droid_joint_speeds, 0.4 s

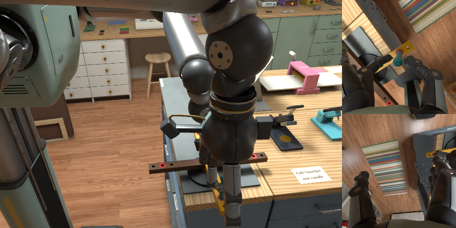R joints 146 53 -143 109 -76 26 45, 483 -382 1204, 0 -1 -100, 0 100 -1, 126, tips 0 -75 145, 23 74 147, 0 74 147, -23 74 147. L joints 95 -17 -115 69 -63 -2 -124, 540 -171 993, 25 -7 -97, -53 -85 -8, 29, tips 0 24 145, 23 -99 132, 0 -23 147, -23 -97 134. Torso joints 868. Base. Camera 401 -687 1544, 0 84 -54, 100 -1 -2

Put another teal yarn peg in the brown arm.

[0.00, 0.00, 0.00, 0.00, 0.00, 0.00, 0.00, 0.00, 0.000, 0.000, 0.000, 0.000, 0.000, 0.000, 0.000, 0.000, 0.000, 0.000, 0.000, 0.000, 0.22, 0.15, 0.17, 0.24, -0.16, 0.07, 0.11, 0.77, 0.000, 0.000, 0.000, 0.000, 0.000, 0.000, 0.000, 0.000, 0.000, 0.000, -0.004, -0.003, 0.000, 0.000, 0.000, 0.000]
